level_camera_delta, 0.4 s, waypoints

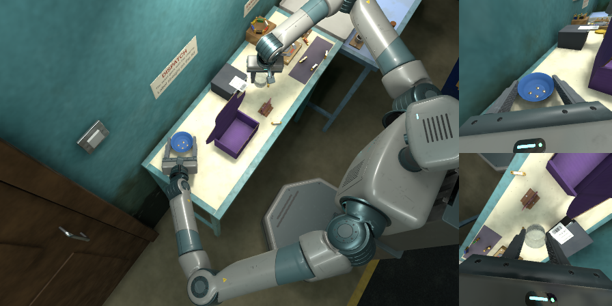R 146 1107 727, 0 98 18, -100 0 0, 52. L -172 1206 499, -4 42 90, 100 0 5, 90. Base. Camera 2083, 2 94 35, 100 -2 0

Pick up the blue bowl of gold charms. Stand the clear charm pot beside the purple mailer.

R481485333500493500494 L500500499500500500494 B500500500
